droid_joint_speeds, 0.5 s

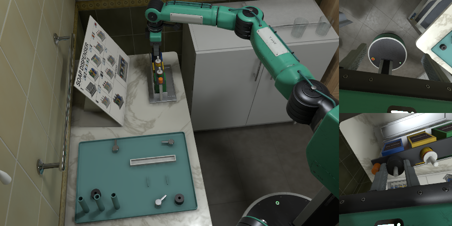R joints 86 109 -90 62 93 -87 167, 202 -924 158, 0 0 -100, 56 83 0, 32. L joints 104 13 -80 83 -78 104 -107, 578 -17 360, 0 0 -100, 0 -100 0, 110. Torso joints 638. Base. Camera 793 47 1175, -34 -50 -79, -83 56 0

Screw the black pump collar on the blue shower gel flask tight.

[0.00, 0.00, 0.00, 0.00, 0.01, 0.00, 0.00, 0.57, 0.00, 0.00, 0.00, 0.00, 0.00, 0.00, 0.00, 0.00, 0.000, 0.000, 0.000, 0.000]
